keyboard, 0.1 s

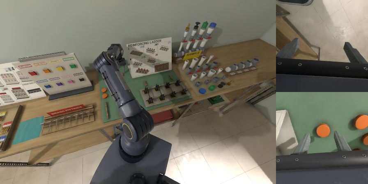R -162 666 714, 1 100 -1, -96 0 -28, 58. L -462 482 -264, 0 100 0, -41 0 -91, 110. Base. Head -66 54. Camera 745, 0 81 58, 100 0 0

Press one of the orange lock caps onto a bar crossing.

R> a1 f4 w2
